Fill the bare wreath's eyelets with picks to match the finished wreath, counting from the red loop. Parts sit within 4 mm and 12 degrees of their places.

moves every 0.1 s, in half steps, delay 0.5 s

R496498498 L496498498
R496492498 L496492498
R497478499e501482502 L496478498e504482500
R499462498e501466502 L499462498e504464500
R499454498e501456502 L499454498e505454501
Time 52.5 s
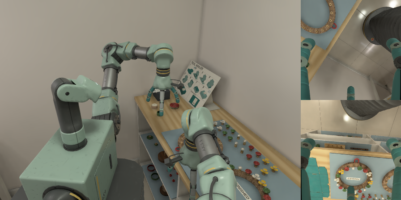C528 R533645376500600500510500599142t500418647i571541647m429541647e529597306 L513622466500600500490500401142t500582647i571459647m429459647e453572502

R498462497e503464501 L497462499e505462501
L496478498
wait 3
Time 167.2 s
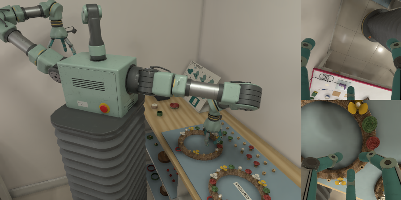C528 R584688480500600500536500407037t500473647i523513647m477513647e587590421 L373585550500600500594500466142t500582647i571459647m429459647e323535501

R589504554501494497500e507512577
R574510544499494498500
R556518534499492498500
R535524519499492498500
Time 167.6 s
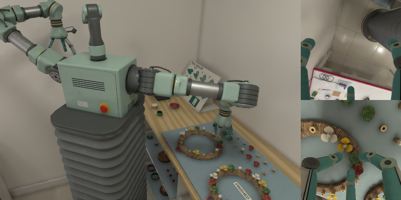C528 R601688490499600500540500408037t500473647i523513647m477513647e589593431 L373585550500600500594500466142t500582647i571459647m429459647e323535501

R518522510501494497500
R507516503502496499500
hold
R499502498500498500500
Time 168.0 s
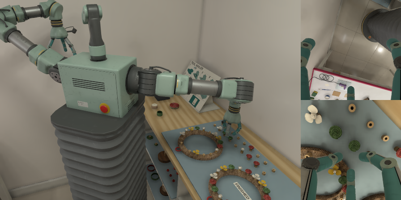C528 R614689498499600500543500410037t500473647i523513647m477513647e590594441 L373585550500600500594500466142t500582647i571459647m429459647e323535501

hold
hold
hold
R499512498
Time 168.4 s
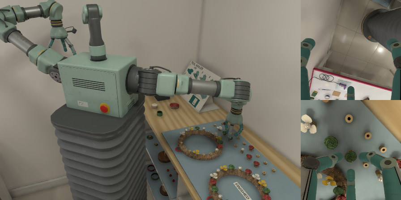C528 R618694500500600500546500411037t500473647i523513647m477513647e590597447 L373585550500600500594500466142t500582647i571459647m429459647e323535501

R499524498
R499528498
R497520499
hold
hold
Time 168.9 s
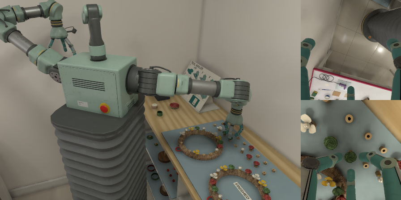C528 R618694500500600500547500412037t500473647i523513647m477513647e589598447 L373585550500600500594500466142t500582647i571459647m429459647e323535501

R499498498
Rt500504500i496498500m504498500
Rt500505500i495497500m505497500
Rt500505500
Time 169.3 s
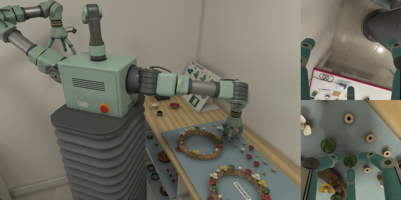C528 R618699500500600500547500412037t500473647i523513647m477513647e589600449 L373585550500600500594500466142t500582647i571459647m429459647e323535501

Rt500502500i497498499m503498499
Rt500505498i494496497m506496497
Ri493496496m507496496
R498494497
R498482497
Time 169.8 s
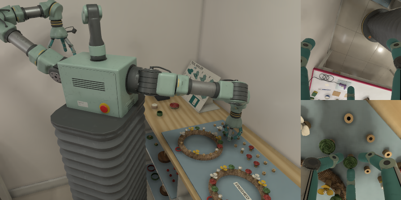C528 R618699500500600500547500412031t500476647i520512647m480512647e589600449 L373585550500600500594500466142t500582647i571459647m429459647e323535501

R499470498t500505498i495497498
R497458499m506497498
R495454496
R483450487
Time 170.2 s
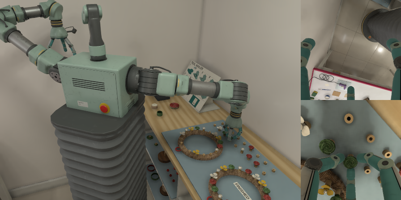C528 R618699500500600500547500412028t500478647i519511646m481511646e589600449 L373585550500600500594500466142t500582647i571459647m429459647e323535501

R468452475
R446460458
R428474443
R416486434
